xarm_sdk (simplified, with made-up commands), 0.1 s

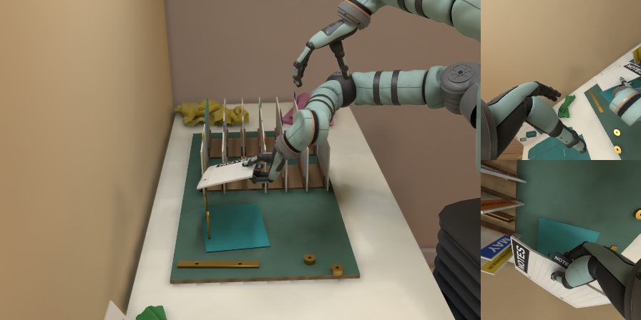R 596 -290 172, 78 -61 -17, -3 23 -97, 0, tips 13 35 103, 20 45 105, 5 45 105. L 484 -98 444, 0 0 -100, -100 0 0, 81, tips 13 10 103, 18 -89 104, 3 -90 105. Base. Camera 875 928 800, -19 -88 -44, -97 23 -3
right.set_servo_cartesian([596.0, -290.5, 172.0, -99.7, 9.3, -129.4])
right.set_gripper_position(0)
right.move_thumb(13.2, 34.6, 103.3)
right.move_index(19.5, 45.1, 105.2)
right.move_middle(4.8, 44.7, 104.8)
left.set_servo_cartesian([484.1, -98.1, 444.3, 179.9, 0.1, -90.0])
left.set_gripper_position(850)
left.move_thumb(12.7, 10.3, 103.3)
left.move_index(17.8, -89.0, 104.3)
left.move_middle(3.4, -89.5, 105.3)
base.move(0.0, 0.0, 0.0)

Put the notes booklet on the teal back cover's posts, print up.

right.set_servo_cartesian([596.3, -285.7, 147.0, -96.9, 3.9, -122.4])
right.move_thumb(18.3, 67.6, 81.6)
right.move_index(14.6, 24.4, 93.7)
right.move_middle(3.8, 26.9, 93.6)
left.set_servo_cartesian([484.2, -98.2, 444.3, 179.9, 0.1, -90.0])
